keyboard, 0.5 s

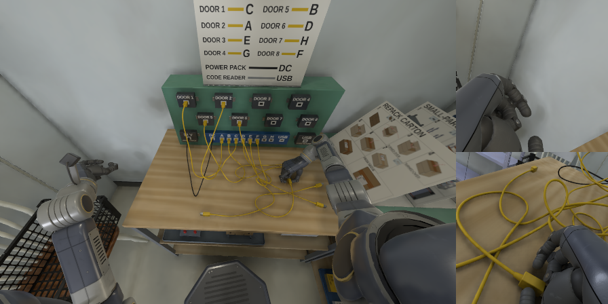R 289 647 382, -12 93 -34, -97 -18 -14, 14, tips 18 26 107, 17 67 108, 6 43 70, -10 40 62, -22 39 55. L -424 426 334, 17 52 83, 97 3 -22, 15, tips 17 -26 107, 17 -68 108, 7 -44 74, -10 -40 66, -21 -39 59. Base. Head -9 48. Camera 648, 0 74 67, 100 0 0

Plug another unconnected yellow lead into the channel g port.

R> a1 r29 e10 l1 middle 0 1 2 ring 0 0 2 little 0 -1 1
